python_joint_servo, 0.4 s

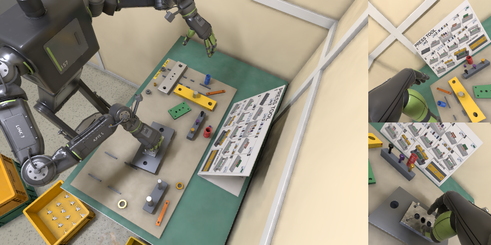R joints 62 35 -78 112 33 -80 70, 485 -82 76, 0 0 -100, 99 11 0, 14, tips 15 26 125, 15 67 125, 6 43 74, -10 41 66, -21 39 60. L joints 63 55 -32 114 60 -101 39, 487 291 292, 0 0 -100, -100 0 0, 96, tips 15 12 123, 21 -106 124, 4 -106 125, -13 -107 122, -28 -104 102. Torso joints 474. Base. Camera 719 -380 972, -16 44 -88, 89 46 7
right.servo_j([1.089, 0.611, -1.367, 1.959, 0.573, -1.399, 1.214])
right.gripper.move(0.014)
right.move_thumb(0.015, 0.026, 0.125)
right.move_index(0.015, 0.067, 0.125)
right.move_middle(0.006, 0.043, 0.074)
right.move_ring(-0.010, 0.041, 0.066)
right.move_little(-0.021, 0.039, 0.060)
left.servo_j([1.094, 0.953, -0.557, 1.989, 1.053, -1.765, 0.674])
left.gripper.move(0.096)
left.move_thumb(0.015, 0.012, 0.123)
left.move_index(0.021, -0.106, 0.124)
left.move_middle(0.004, -0.106, 0.125)
left.move_ring(-0.013, -0.107, 0.122)
left.move_little(-0.028, -0.104, 0.102)
torso.move(0.474)
base.move(0.000, 0.000, 0.000)

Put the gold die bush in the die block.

right.servo_j([1.116, 0.615, -1.343, 1.978, 0.613, -1.432, 1.203])
right.move_thumb(0.015, 0.025, 0.125)
